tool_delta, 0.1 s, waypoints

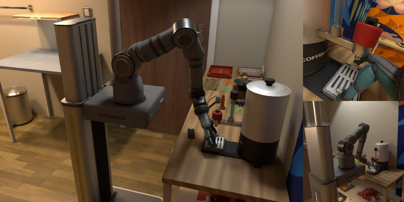R 263 617 952, 45 87 -19, -30 -6 -95, 81, tips 13 -16 100, 18 91 104, 3 94 103. Base. Camera 661, 0 42 91, 100 1 0

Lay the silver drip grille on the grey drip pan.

R500501479t500500500i500503498m500500500 B500499500
